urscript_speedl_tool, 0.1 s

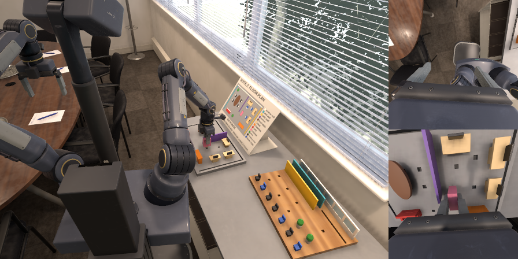R 55 881 1021, 0 100 0, 31 0 -95, 19. L -559 444 804, 0 100 0, 100 0 8, 110. Base. Camera 958, -1 62 79, 100 2 0

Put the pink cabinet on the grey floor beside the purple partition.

speedl(in_tool([-0.011, -0.001, 0.023, 0.00, 0.00, 0.00]), a=5) # right
rq_move(255) # right
speedl(in_tool([0.000, 0.000, 0.000, 0.00, 0.00, 0.00]), a=5) # left
rq_move(0) # left
set_base([0.000, 0.000, 0.00])
